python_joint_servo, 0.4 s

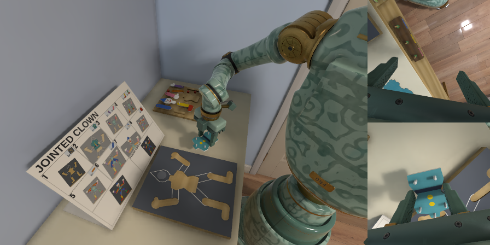R joints -10 55 -3 138 95 -126 78, 272 -334 80, -1 -2 -100, -10 99 -2, 52. L joints 106 32 -111 115 -114 86 -124, 412 120 178, 0 0 -100, 0 100 0, 110. Torso joints 337. Base. Camera 596 7 603, -39 -61 -69, -85 53 1
right.servo_j([-0.179, 0.961, -0.058, 2.405, 1.657, -2.201, 1.366])
right.gripper.move(0.052)
left.servo_j([1.857, 0.567, -1.933, 2.006, -1.994, 1.505, -2.168])
left.gripper.move(0.110)
torso.move(0.337)
base.move(0.000, 0.000, 0.000)

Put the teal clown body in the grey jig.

right.servo_j([0.150, 0.910, -0.317, 2.289, 1.723, -2.293, 1.806])
right.gripper.move(0.051)
left.servo_j([1.860, 0.568, -1.931, 2.007, -1.992, 1.506, -2.169])
torso.move(0.336)
